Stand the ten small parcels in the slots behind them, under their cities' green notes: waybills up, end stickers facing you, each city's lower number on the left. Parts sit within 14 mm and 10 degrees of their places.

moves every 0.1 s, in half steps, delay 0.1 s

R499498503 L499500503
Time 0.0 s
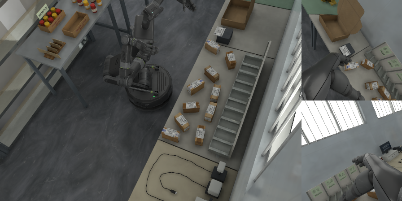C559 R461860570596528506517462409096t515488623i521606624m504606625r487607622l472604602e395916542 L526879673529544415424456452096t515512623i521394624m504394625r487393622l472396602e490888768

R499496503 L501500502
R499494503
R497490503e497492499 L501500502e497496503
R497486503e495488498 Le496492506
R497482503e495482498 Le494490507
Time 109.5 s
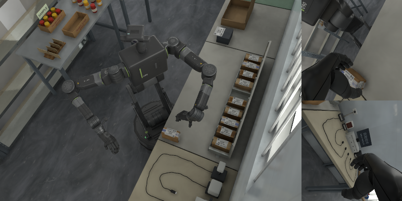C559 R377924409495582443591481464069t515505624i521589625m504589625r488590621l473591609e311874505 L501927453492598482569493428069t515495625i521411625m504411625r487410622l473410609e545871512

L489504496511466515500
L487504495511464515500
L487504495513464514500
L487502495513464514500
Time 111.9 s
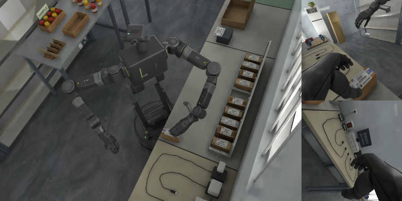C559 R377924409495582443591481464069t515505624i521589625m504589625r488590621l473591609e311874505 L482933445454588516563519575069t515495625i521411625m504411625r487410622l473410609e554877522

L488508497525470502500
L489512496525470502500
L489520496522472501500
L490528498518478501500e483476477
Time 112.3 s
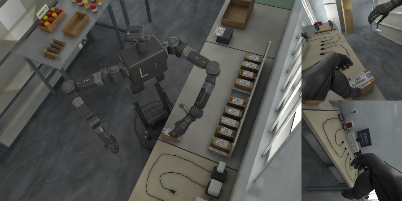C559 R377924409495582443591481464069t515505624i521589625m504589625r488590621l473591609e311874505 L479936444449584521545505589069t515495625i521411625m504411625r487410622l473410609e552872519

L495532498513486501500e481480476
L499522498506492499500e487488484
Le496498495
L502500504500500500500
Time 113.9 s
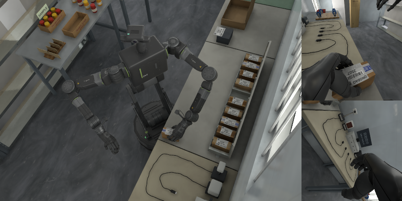C559 R377924409495582443591481464069t515505624i521589625m504589625r488590621l473591609e311874505 L474954446448582523539500592056t515491625i521420625m504419625r487417622l473411609e547877514

L503498501t500501500i500501500m500505500r500505500
Lm500505500r500505500
Lt500496500i500502500m500501500r500506500
Lt500489499i500504499m500500499l500501500
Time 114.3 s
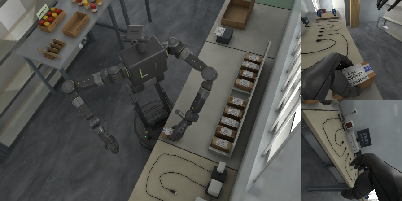C559 R377924409495582443591481464069t515505624i521589625m504589625r488590621l473591609e311875505 L475954446448582523539500592055t515491625i521421625m504422626r487424622l472410609e547877514

Lt501484499i500507499m500501499r500502500
Lm500502499r500502499
L503484501501502502500i500508500m500504500r500503499l500501500
L505460502t500486499
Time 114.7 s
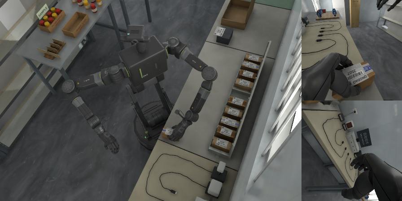C559 R377924409495582443591480464069t515505624i521589625m504589625r488590621l473591609e311875505 L475953446447582523540500592052t515489625i521421625m504422625r487424622l472411609e547877514

L517442508500512500500r501502500l500502500
L536440522500526500500
L551452528500536500500
L557464530498540501500
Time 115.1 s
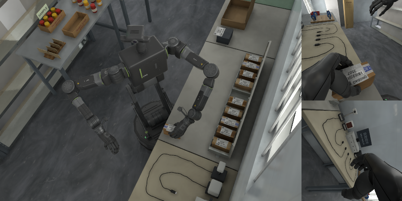C559 R377924409495582443591480464069t515505624i521589625m504589625r488590621l473591609e311875505 L483942450453582532556500583052t515489625i521422626m504422626r488423622l472413609e551873518

L557476530500540500500r500503499l500501500
L555480531501540502500
L555482531501540502500
L554486533500540500500
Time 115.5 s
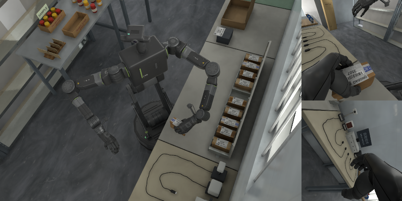C559 R377924409495582443591481464069t515505624i521589625m504589625r488590621l473591609e311875505 L493939456462582543575500566052t515489625i521422626m504422626r488424622l473414609e552874519

L554486533500540500500r500502500l500501500
L554486533502542499500
L553486532502540499500
R501498502 L553486532500540500500
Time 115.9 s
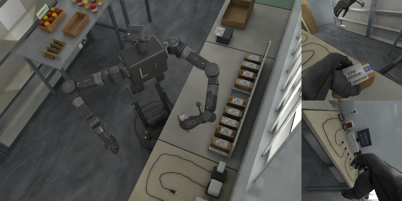C559 R377924409495582443591481464069t515505624i521589625m504589625r488590621l473591609e311874505 L504936463476582552591500542052t515489625i521422626m504422626r487423622l473415609e550874517

L553486532500540500500
L554484533500540500500
L554484533502540499500
L552486534502540499500
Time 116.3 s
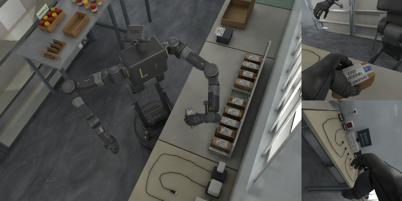C559 R377924409495582443591481464069t515505624i521589625m504589625r488590621l473591609e311874505 L516934470491582557599500515052t515489625i521422626m504422626r487423622l473415609e549873515

L552486534500542500500
L554486535499542498500
L554484535499540498500
L553484536500540500500
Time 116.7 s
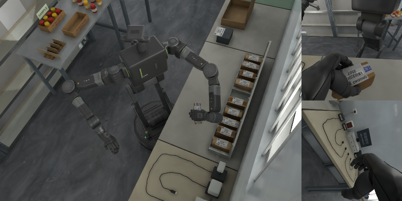C559 R377924409495582443591481464069t515505624i521589625m504589625r488590621l473591609e311874505 L527931476508582557599500486052t515489625i521422626m504422626r487423622l473415609e549870515

L553486536500540500500e504482500
L553486536502540499500e504476505
L554486535502540499500
L554484533500540500500e510470513
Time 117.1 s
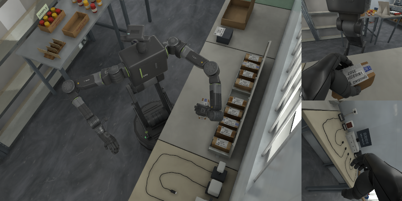C559 R377924409495582443591480464069t515505624i521589625m504589625r488590621l473591609e311874505 L539929483524582552591500458052t515489625i521422626m504422626r487423622l473415609e550866516

L553486536500540500500e513468514
L553484538500540500500e515464520
L553486538500540500500
L555486537500540500500
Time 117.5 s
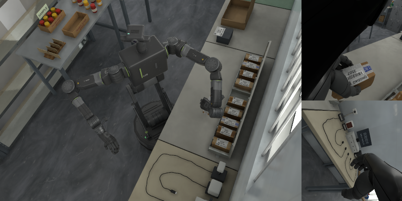C559 R377924409495582443591480464069t515505624i521589625m504589625r488590621l473591609e311874505 L552926491539582541572500431052t515489625i521422626m504422626r487423622l473415609e553860520

L553486538500540500500
L555484537500540500500
L553486538500540500500
L555486537500540500500
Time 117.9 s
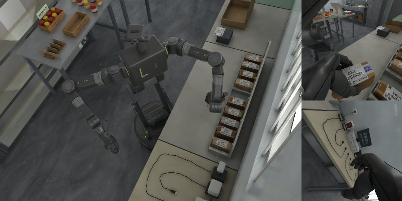C559 R377924409495582443591481464069t515505624i521589625m504589625r488590621l473591609e311874505 L562924497549582530553500415052t515489625i521422626m504422626r487423622l473415609e558855528

L553486536500538500500
L555484537500538500500
L555486537500538500500
L556486539500540500500
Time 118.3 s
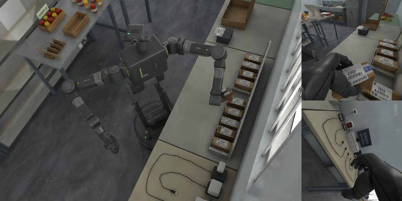C559 R377924409495582443591480464069t515505624i521589625m504589625r488590621l473591609e311874505 L575921505555582513523500403052t515489625i521422626m504422626r487423622l473415609e563851538

L555486537499540498500
L555484537501540497500
L556486539502540499500t502486499m500504499l500501500
L556488539500538500500
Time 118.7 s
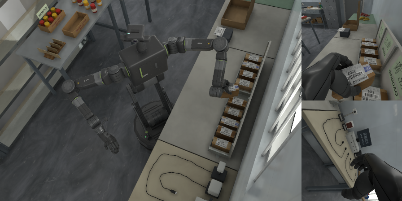C559 R377924409495582443591480464069t515505624i521589625m504589625r488590621l473591609e311874505 L585919511558582499498500400052t515489625i521422626m504422626r487423622l473416609e568848552

L558490538500538500500
L557494536500538500500
L560506533500540500500e510530589
L561522530500538500500e508550590
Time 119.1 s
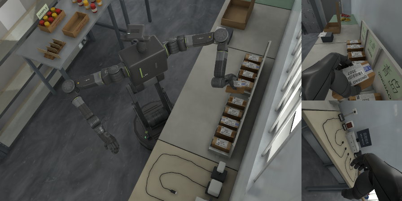C559 R377924409495582443591480464069t515505624i521589625m504589625r488590621l473591609e311874505 L597918518554582483470500405052t516489625i521422626m504422626r487424622l473416609e570849570

L555546522500530500500e506560569
L543570510499518498500e505552531
L530578498499508498500e505544496
L518568492e504536483
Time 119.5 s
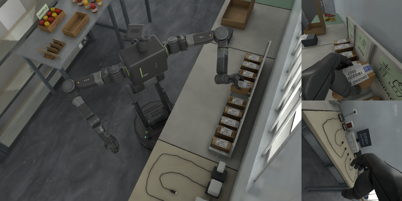C559 R377924410495582443591481464069t515505624i521589625m504589625r488590621l473591609e311874505 L607931520552582475456500410052t516489625i521422626m504422626r487424622l473416609e571860578

Re501508502 L509546492e503526486
Re500498500 L503520497
hold
hold
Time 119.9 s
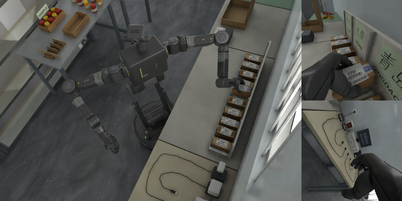C559 R377924409495582443591481464069t515505624i521589625m504589625r488590621l473591609e311874505 L608937519552582474456500410052t516489625i521422626m504422626r487424622l473416609e572863576

hold
Lt500486499i499508499m501504499l500501500
hold
L499498498
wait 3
L506516499501506502500
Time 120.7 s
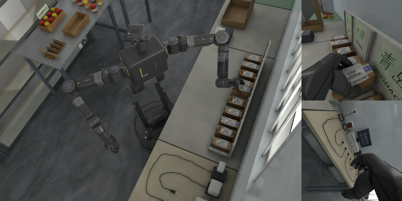C559 R377924409495582443591481464069t515505624i521589625m504589625r488590621l473591609e311874505 L608937519552582474456500410052t515489625i521422626m504422626r487424622l473417609e572863576

L511536500503512501500
L512550502
L506552499500504500500t500490499i500506499m500503499l500501500
L502544499t500497500i500502500m500501500r500501500
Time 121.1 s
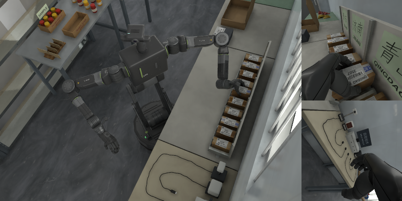C559 R377924409495582443591481464069t515505624i521589625m504589625r488590621l473591609e311874505 L610947519550582473451501413052t515489625i521422626m504422626r487424622l473418609e572866574

L499532498t500501500i500499500m500499500r500499500l500499500
L498516501t500501500i500498500m500498500r500498500l500498500
Lt500501500i500498500m500497500r500497500l500497500
Lt500502500i500497500m500497500r500497500l500497500
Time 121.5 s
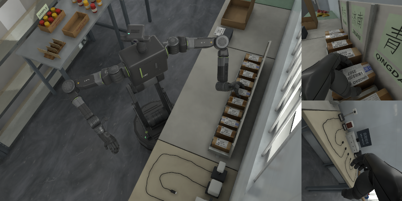C559 R377924409495582443591480464069t515505624i521589625m504589625r488590621l473591609e311874505 L609951519550582472451501413056t515491625i521420626m505421626r487422622l473416609e572868572

Lt500505500i500493500m500492500r500493500l500494500
L502500499m500490500r500491500l501497500
L501496497t500502500m500491500
L497476499t500499500m499494499l500499500
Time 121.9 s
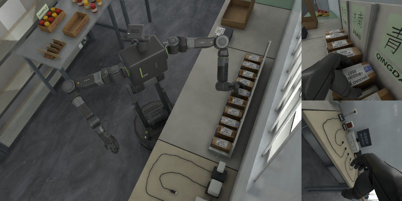C559 R377924409495582443591481464069t515505624i521589625m504589625r488590621l473591609e311874505 L609951519550582472451501413068t515496625i521413626m505412626r487413622l473412609e572868572

L491452504
L475432513l499499500
L459422522497502503500m500501500
L440424532492504508500m500503501
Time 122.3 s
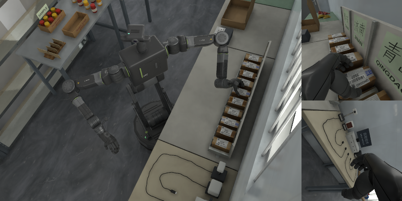C559 R377924409495582443591481464069t515505624i521589625m504589625r488590621l473591609e311874505 L604938521549582471450499413068t515494625i521413626m504409625r487412622l472410609e571864581

L428434540488506512500t500504500i500495500m500499501r500495500l500496499
L424440541485506515500t500510500i500489500m500492500r500490500l500492497
L428444540484506518500t500515499i500486500m500486500r500485500l501492497
L440456532485506515500t500514498i500490499m500486499r500486499l500489495
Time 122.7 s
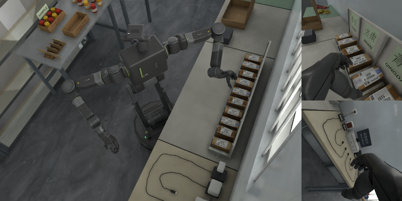C559 R377924410495582443591480464069t515505624i521589625m504589625r488590621l473591609e311874505 L589925529539584461448486416087t515504625i521401626m504402626r487402622l473404607e567865600

L456470524490504511500i500493498r500492499
L478484510m500496500r500496500l499494497
L494494501499502503500
hold
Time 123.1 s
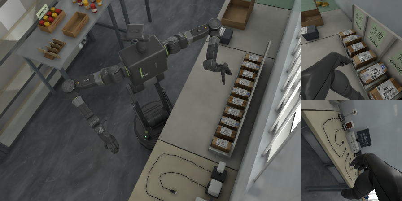C559 R377924410495582443591480464069t515505624i521589625m504589625r488590621l473591609e311874505 L583921533534583457447479418096t515512623i521399626m504393625r487393622l472396602e564866607

hold
hold
hold
hold
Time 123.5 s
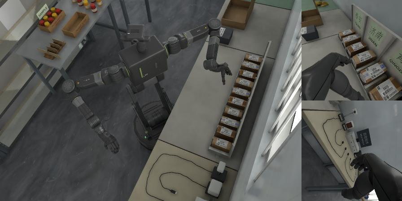C559 R377924410495582443591480464069t515505624i521589625m504589625r488590621l473591609e311874505 L583921533534583456446479418096t515512623i521399626m504393625r487393622l472395602e564866607

hold
hold
hold
hold
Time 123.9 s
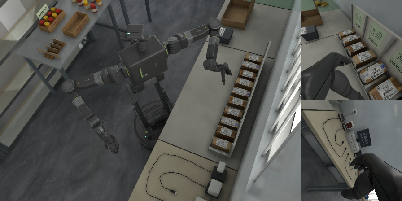C559 R377924410495582443591480464069t515505624i521589625m504589625r488590621l473591609e311874505 L583921533534583456446479418096t515512623i521399626m504393625r487393622l472395602e564866607

hold
hold
hold
hold
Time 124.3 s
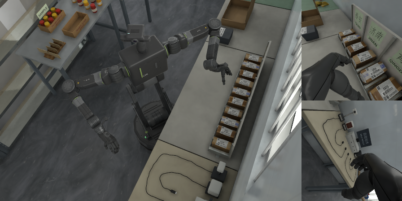C559 R377924410495582443591480464069t515505624i521589625m504589625r488590621l473591609e311874505 L583921533534583456446479418096t515512623i521399626m504393625r487393622l472395602e564866607

done
